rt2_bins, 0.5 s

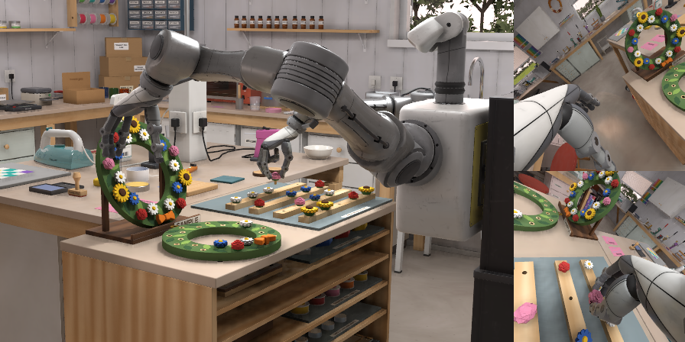R 694 -313 962, 0 -1 -100, 78 63 -1, 20, tips 16 32 134, 26 69 135, 7 68 135, -11 46 60. L 523 497 1152, 0 0 -100, -100 0 0, 104, tips 9 10 133, 25 -112 135, 6 -113 135, -11 -113 131. Base. Camera -546 1704 1421, 53 -82 -19, -84 -54 1

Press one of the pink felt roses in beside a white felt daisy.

0 106 223 128 128 128 128 242 128 128 128 128 128 128 128 128 128 128 128 128 128 128 128 128 128 128 0 128 128 128 128 128 128 128 128 128 128 128 128 128 128 128
